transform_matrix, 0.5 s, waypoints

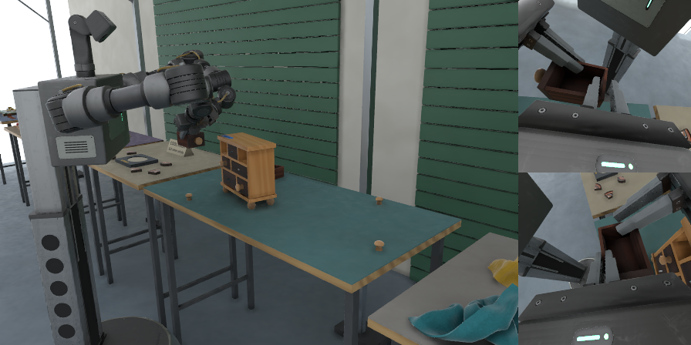R 359 52 278, -38 67 -64, 87 50 1, 5. L 367 125 288, -75 -43 -50, -50 87 0, 19. Base. Camera 528 -1537 574, 6 96 -27, 100 -8 -3
right matrix: -0.328 0.866 -0.378 0.359 0.547 0.500 0.671 0.052 0.770 0.014 -0.638 0.278; gripper: 0.005
left matrix: -0.435 -0.501 -0.748 0.367 -0.252 0.866 -0.432 0.125 0.864 0.001 -0.503 0.288; gripper: 0.019
base: 0.000 0.000 0.000

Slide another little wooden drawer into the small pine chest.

right matrix: -0.329 0.866 -0.377 0.359 0.546 0.500 0.672 0.052 0.771 0.015 -0.637 0.278; gripper: 0.000
left matrix: -0.435 -0.501 -0.748 0.391 -0.252 0.866 -0.433 0.138 0.864 0.000 -0.503 0.305
